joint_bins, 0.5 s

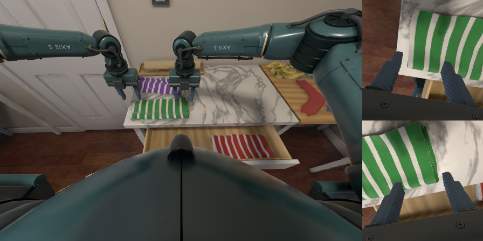R joints 98 12 -105 81 -79 78 -113, 488 -11 932, 0 0 -100, 0 -100 0, 56. L joints 107 42 -117 95 -78 73 -132, 493 218 933, 0 -1 -100, 0 -100 1, 56. Torso joints 383. Base. Head 0 54. Camera 102 0 1301, 58 0 -81, 0 -100 0

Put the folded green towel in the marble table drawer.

122 128 126 124 124 122 123 129 121 130 127 127 124 121 128 123 128 128 128 128 128 128
